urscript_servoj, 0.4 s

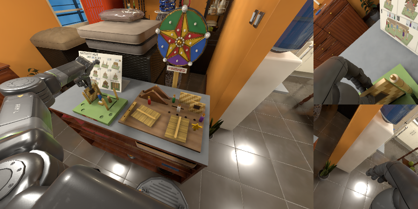R joints 7 117 24 107 -76 77 -143, 382 -396 462, 0 0 -100, 98 -17 0, 96, tips 15 -12 123, 21 106 124, 4 106 125, -13 107 122, -28 104 102. L joints 86 64 -95 51 58 -74 81, 477 702 139, -2 -1 -100, -5 -100 1, 3, tips 15 -36 125, 23 -55 125, 7 -54 125, -10 -43 56, -22 -41 51. Torso joints 336. Base. Head 20 46. Camera 73 29 608, 64 24 -73, 34 -94 0
servoj([0.1249, 2.0458, 0.4123, 1.8757, -1.3187, 1.3488, -2.5022]) # right
rq_move(0) # right
set_thumb([0.015, -0.012, 0.123]) # right
set_index([0.021, 0.106, 0.124]) # right
set_middle([0.004, 0.106, 0.125]) # right
set_ring([-0.013, 0.107, 0.122]) # right
set_little([-0.028, 0.104, 0.102]) # right
servoj([1.4944, 1.1196, -1.6549, 0.8827, 1.0104, -1.2890, 1.4175]) # left
rq_move(247) # left
set_thumb([0.015, -0.036, 0.125]) # left
set_index([0.023, -0.055, 0.125]) # left
set_middle([0.007, -0.054, 0.125]) # left
set_ring([-0.010, -0.043, 0.056]) # left
set_little([-0.022, -0.041, 0.051]) # left
set_torso([0.336])
set_base([0.000, 0.000, 0.0000])
set_head([0.3494, 0.8041])

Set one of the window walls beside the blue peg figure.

servoj([1.4907, 1.1184, -1.6534, 0.8815, 1.0104, -1.2855, 1.4194]) # left
rq_move(255) # left
set_thumb([0.015, -0.051, 0.120]) # left
set_index([0.022, -0.048, 0.122]) # left
set_middle([0.006, -0.045, 0.121]) # left
set_ring([-0.011, -0.042, 0.056]) # left
set_little([-0.021, -0.041, 0.052]) # left
set_head([0.3478, 0.8031])
